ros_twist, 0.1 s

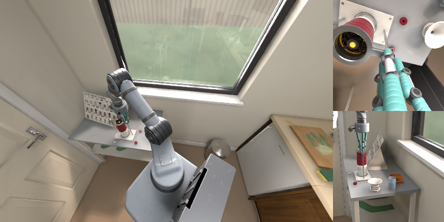R 586 -140 244, 0 0 -100, -3 -100 0, 17. Base. Camera -13 106 989, 40 -53 -75, -80 -60 0

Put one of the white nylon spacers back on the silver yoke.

twist: {linear: {x: -0.002, y: 0.001, z: -0.014}, angular: {x: 0.00, y: 0.00, z: 0.00}}
gripper: {position: 0.013}
cmd_vel: {linear: {x: 0.000, y: 0.000}, angular: {z: 0.00}}
